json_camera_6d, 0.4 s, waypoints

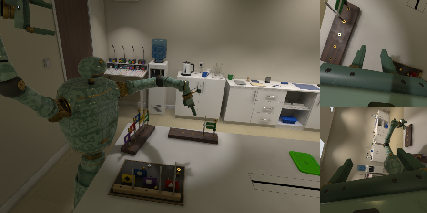R -450 -358 797, 75 -3 66, 16 98 -14, 110. L 237 42 1347, 40 85 35, -2 39 -92, 37. Base. Camera 901, 3 -92 -40
{"right": {"position": [-0.450, -0.358, 0.797], "rotation": [0.639, -0.207, -0.741, 0.158, 0.978, -0.136], "gripper": 0.110}, "left": {"position": [0.237, 0.042, 1.347], "rotation": [0.917, -0.360, -0.173, -0.018, 0.394, -0.919], "gripper": 0.037}, "base": [0.000, 0.000, 0.000]}

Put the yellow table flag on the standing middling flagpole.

{"right": {"position": [-0.450, -0.358, 0.797], "rotation": [0.638, -0.207, -0.741, 0.159, 0.978, -0.136], "gripper": 0.110}, "left": {"position": [0.145, 0.141, 1.279], "rotation": [0.920, -0.353, -0.171, -0.021, 0.391, -0.920], "gripper": 0.037}, "base": [0.000, 0.000, 0.000]}
